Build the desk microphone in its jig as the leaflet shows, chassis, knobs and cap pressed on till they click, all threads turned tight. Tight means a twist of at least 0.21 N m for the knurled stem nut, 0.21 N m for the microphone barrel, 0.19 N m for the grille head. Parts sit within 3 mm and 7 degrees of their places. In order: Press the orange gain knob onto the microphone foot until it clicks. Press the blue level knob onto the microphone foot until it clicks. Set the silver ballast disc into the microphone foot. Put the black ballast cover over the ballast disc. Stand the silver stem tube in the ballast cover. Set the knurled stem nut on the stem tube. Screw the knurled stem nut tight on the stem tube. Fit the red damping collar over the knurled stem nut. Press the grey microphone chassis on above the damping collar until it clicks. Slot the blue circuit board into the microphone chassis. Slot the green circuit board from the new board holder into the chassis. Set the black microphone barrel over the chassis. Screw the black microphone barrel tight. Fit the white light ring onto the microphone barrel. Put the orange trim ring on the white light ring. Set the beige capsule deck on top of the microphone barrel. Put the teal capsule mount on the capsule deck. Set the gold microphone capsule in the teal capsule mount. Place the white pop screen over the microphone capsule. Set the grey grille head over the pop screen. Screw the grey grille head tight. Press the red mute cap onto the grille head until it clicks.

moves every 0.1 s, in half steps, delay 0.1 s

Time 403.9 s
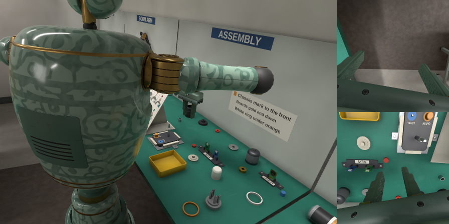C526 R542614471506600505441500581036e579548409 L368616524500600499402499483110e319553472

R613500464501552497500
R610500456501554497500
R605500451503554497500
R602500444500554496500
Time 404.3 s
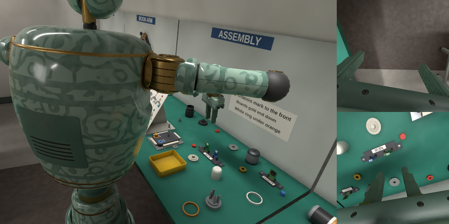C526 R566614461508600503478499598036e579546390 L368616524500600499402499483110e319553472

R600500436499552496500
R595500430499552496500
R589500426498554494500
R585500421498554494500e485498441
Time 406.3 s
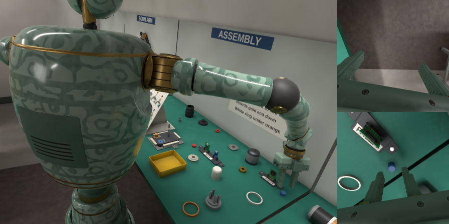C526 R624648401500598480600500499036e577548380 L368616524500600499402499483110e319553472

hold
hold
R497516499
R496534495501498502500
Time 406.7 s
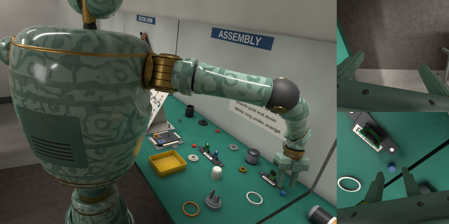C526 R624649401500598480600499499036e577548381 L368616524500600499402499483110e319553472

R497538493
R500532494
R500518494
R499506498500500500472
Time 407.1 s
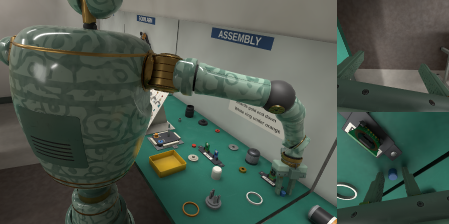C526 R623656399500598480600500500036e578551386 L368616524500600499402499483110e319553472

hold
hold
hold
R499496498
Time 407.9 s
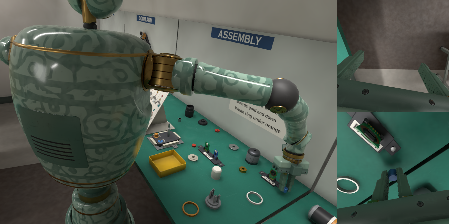C526 R623647400501598481600500504017e577547378 L368616524500600499402499483110e319553472

R495406504500464500500
R486394512500454500500
R461406531500448500500e474480441
R435432554500446500500e479486459
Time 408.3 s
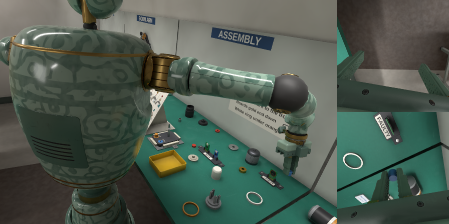C526 R619626403508598482594499535017e571541364 L368616524500600499402499483110e319553473

R420456569498442501500e491494482
R411474574498438501500e498498494
R406488578501440502500e505500507
R404496577501446502500e512504523
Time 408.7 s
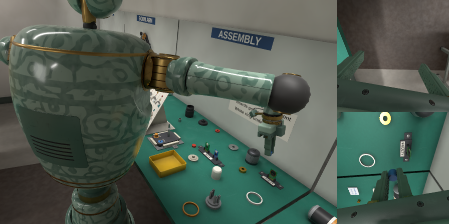C526 R601619419516598487569498572017e570540362 L368616524500600499402499483110e319552472

R402498578501450502500e516508535
R401500576499448503500e519514542
R402498574498446501500
R402500572500446500500
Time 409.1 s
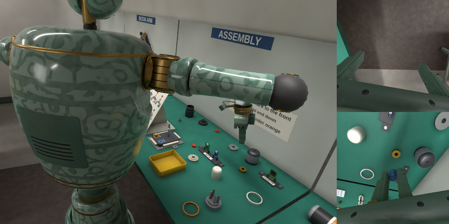C526 R577619438520598494531499595017e574543371 L368616524500600499402499483110e319553472

R398500569501452502500
R397500565501458502500
R395500559501460502500
R390502555500458500500
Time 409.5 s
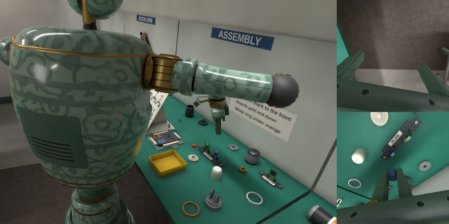C526 R555619453521598501498499600017e579547389 L368616524499600499402499483110e319553472

R390512548500456500500e502528607
R390524544501456502500e493528611
R393536539501454502500
R393548534501450502500
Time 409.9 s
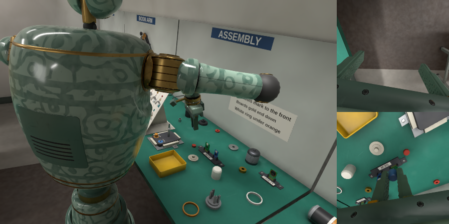C526 R534624461520598507468499595017e578555413 L368616524499600499402499483110e319553473

R396554531503450501500
R397558528502450499500
R404558523500454500500
R416556521501460502500
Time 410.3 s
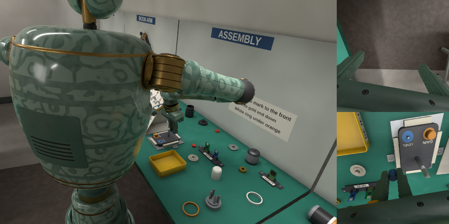C526 R509638469516598515433499574017e568567434 L368616524499600499402499483110e319553472

R437544514501470502500
R459530510500480500500
R481514506500488500500
R494504500
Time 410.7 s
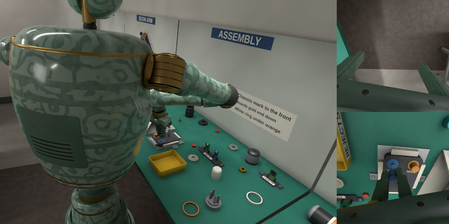C526 R501643471514598517424500565017e561574441 L368616524500600499402499483110e319553472

hold
hold
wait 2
R502502499
R504506499
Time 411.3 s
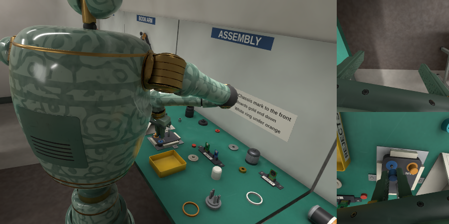C526 R501644471513598517423499564017e561574441 L368616524500600499402499483110e319553472

R502508499
R502508499
R500510500
R500510500
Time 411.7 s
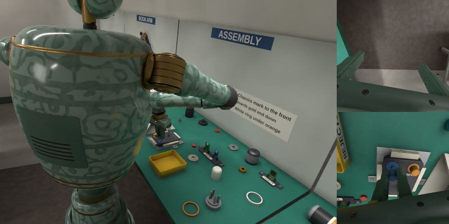C526 R501646471514598517423499564017e561575440 L368616524500600499402499483110e319553472

R499508498
R499508498
R500510500
R500510500
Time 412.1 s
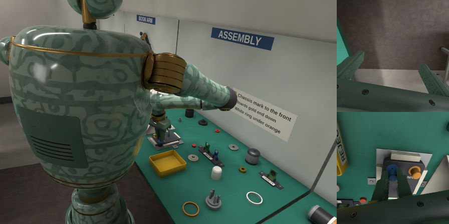C526 R501648471513598517424499564017e561577440 L368616524500600499402499483110e319553472

R500508500
R500510500
R500506500
hold
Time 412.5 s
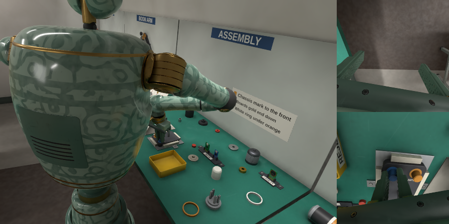C526 R501649471514598517423499564017e560577440 L368616524500600499402499483110e319553472

R500500500
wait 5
R502502499
R502506499
R500510500
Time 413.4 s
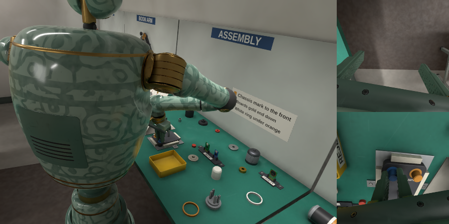C526 R501649471514598517423499564017e560577439 L368616524500600499402499483110e319553472

R500514500
R500520500
R502524499
R501500502
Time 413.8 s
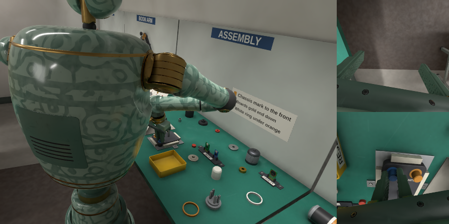C526 R501650471514597518423499564017e560578439 L368616524500600499402499483110e319553472

R501498502
hold
hold
hold
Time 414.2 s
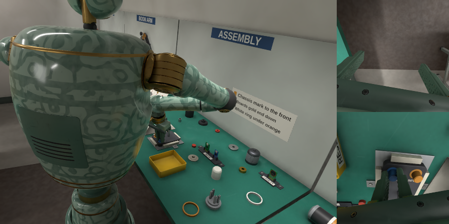C526 R501650471514598517423499564017e560578439 L368616524500600499402499483110e319553472

hold
R499498498500500500519
hold
hold
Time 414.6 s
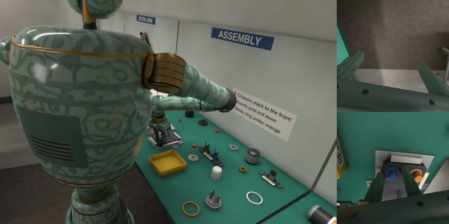C526 R501650471514598517423499564036e560578439 L368616524500600499402499483110e319553472

hold
R502494499
R502472499
R502448499
R509432496500502500500
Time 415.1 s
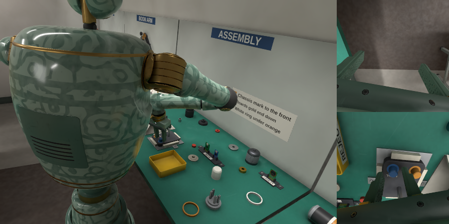C526 R502644471514598517423499564036e561574440 L368616524500600499402499483110e319553472

R528430489500506500532
R564456477498514501500
R599484467498522501500
R615498465500526500500
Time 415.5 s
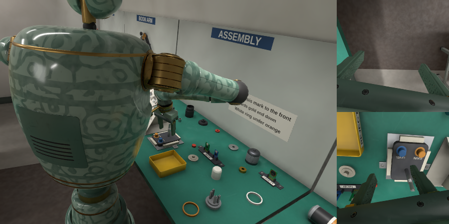C526 R515634466514598515430499572068e571565428 L368616524500600499402499483110e319553472

R619500470500526500500
R620500478500524500500
R623502485499524498500
R623500496499526498500
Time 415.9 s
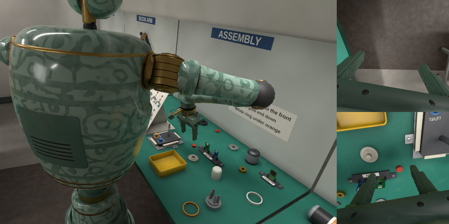C526 R541634461517598513445499583068e579557404 L368616524500600499402500483110e319553472

R623502505500526500500
R619506517500524500500
R617514524500524500500
R611528531500524500500
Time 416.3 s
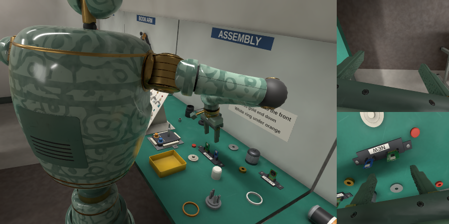C526 R571636464518598508464499593068e579552396 L368616524500600499402499483110e319553472

R605542536499524498500
R595548537499524498500e496520545
R581546536502522499500e494520550
R561538529502516499500
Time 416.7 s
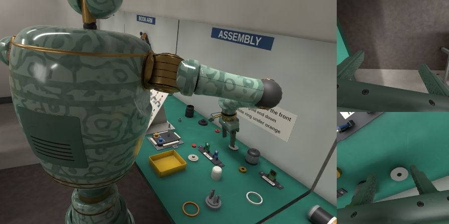C526 R589645471519598505479499598068e579556405 L368616524500600499402499483110e319552472

R538526519499510498500
R514514509
hold
R497500499502500499500
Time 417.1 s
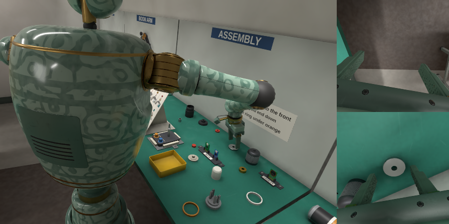C526 R595649474520598504484499599068e578559409 L368616524500600499402499483110e319552472

hold
R500500500
R501504502
R501516504
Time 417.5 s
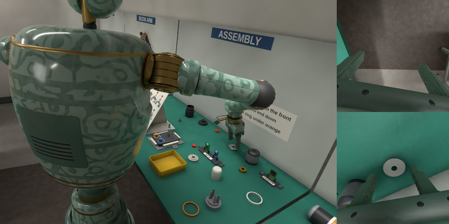C526 R595650474520598505484499599068e578559409 L368616524500600499402499483110e319552472

R502526506
R504530505
R505526502
R504514499499500498500
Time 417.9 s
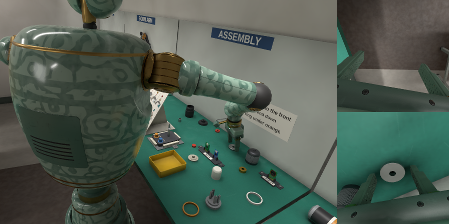C526 R596656475520598504484499599068e577562412 L368616524500600499402499483110e319552472

R500502500499500498475
hold
hold
hold
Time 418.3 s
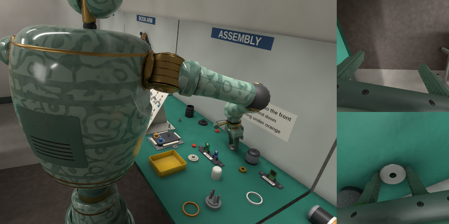C526 R596656475521598504484499599049e577562412 L368616524500600499402499483110e319552472

R500494500
R500476500
R494456500500498500500
R481444501500488500500
R467438503500476500500
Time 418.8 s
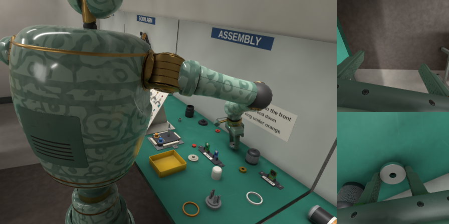C526 R595649475521598504482499598049e578559409 L368616524500600499402499483110e319552472

R450428505501466502500
R436420506499458503500
R426418508498450501500
R418424509500446500500
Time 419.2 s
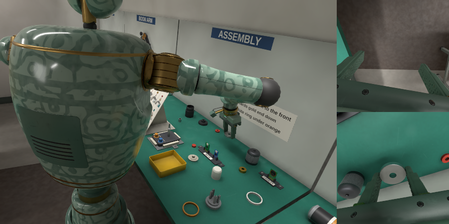C526 R581631476518598511451499587049e579553403 L368616524500600499402499483110e319552472

R407442509500450500500
R396462509500454500500
R389480512498454501500e499498530
R384494512498452501500
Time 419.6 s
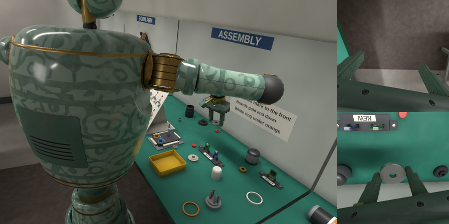C526 R562622479514598517426499567049e579551405 L368616524499600499402499483110e319552473

R384500512500454500500
R385502509501454502500
R385508509501454502500
R387512509498454501500
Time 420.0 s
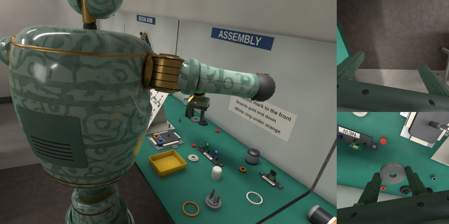C526 R537622482508598520407500537049e577555417 L368616524500600499402499483110e319553472

R395516507500456500500
R410516506501462502500
R432512503501472502500
R456508503501482502500
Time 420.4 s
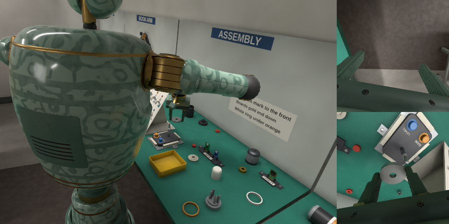C526 R514626484501598521400500505049e572561430 L368616524500600499402499483110e319553473

R479504502
R496500500500498500500
hold
hold
hold
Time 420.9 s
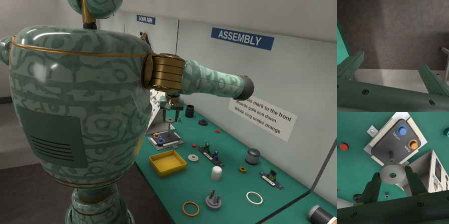C526 R511627484500598521400500501049e571562432 L368616524500600499402499483110e319553472

R499502498
R501506497
R501508497
R499510498
R500510500
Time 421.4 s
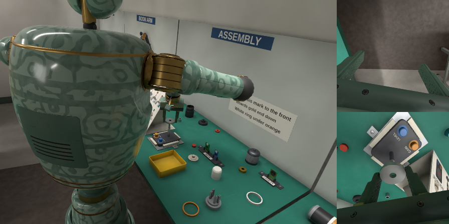C526 R511629484500598521400500501049e570563432 L368616524500600499402499483110e319553472

R500510500
R500510500
R499510498
R501508497
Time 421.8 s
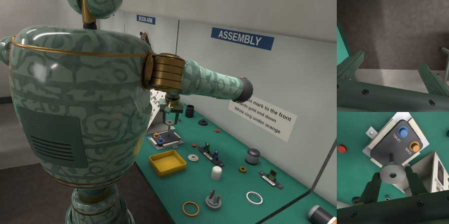C526 R511631484500598521400500501049e570564432 L368616524500600499402499483110e319553472

R502508499
R500510500
R499510498
R499510498
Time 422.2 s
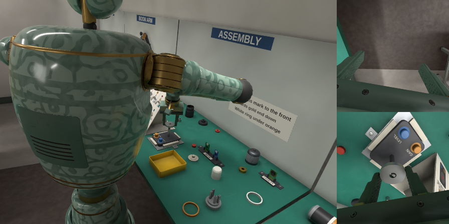C526 R512634484500598521400500501049e570565432 L368616524500600499402499483110e319553472

R500510500
R500508500
R500508500
R500510500
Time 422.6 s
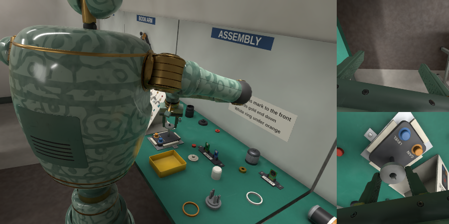C526 R512636484500598521400500501049e569567432 L368616524500600499402499483110e319553472

R499510498
R499508498
R499508498
R500510500
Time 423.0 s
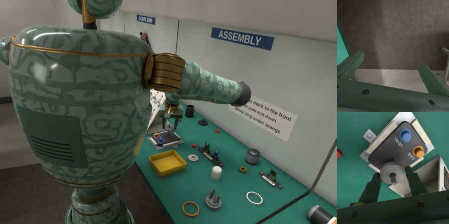C526 R512639484500598521400500501049e569568432 L368616524500600499402499483110e319553472

R500510500
R500510500
R499510498
R499508498
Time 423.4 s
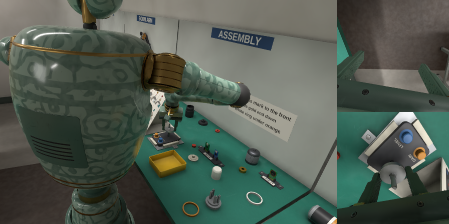C526 R512641484500598521400500501049e568569432 L368616524500600499402499483110e319553472

R500508500
R500510500
R500510500
R500510500
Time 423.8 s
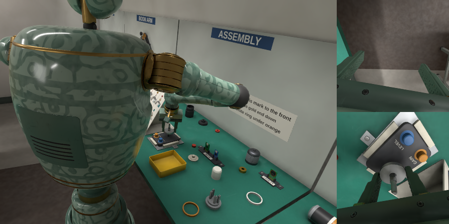C526 R511644484500598521400500501049e568570432 L368616524500600499402499483110e319553472

R501510497e499498503
R501508497
R500508500
R500510500
